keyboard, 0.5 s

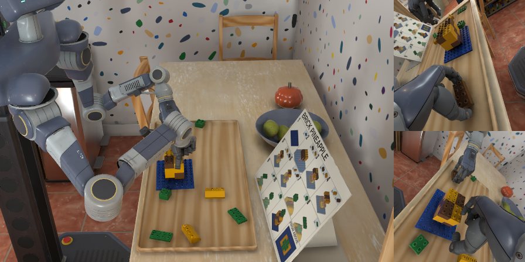R -74 890 1213, 0 100 0, 6 0 100, 27, tips 16 18 106, 16 76 108, 6 43 74, -10 40 66, -21 39 60. L -127 969 1486, 0 100 0, -37 0 93, 69, tips 15 -4 124, 24 -87 125, 6 -89 125, -10 -40 66, -21 -39 60. Base. Camera 1734, -1 54 84, 100 2 0

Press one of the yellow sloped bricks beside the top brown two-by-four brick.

R> d5 r1 s31 e35 L> x8 index -1 2 0 middle 0 6 0
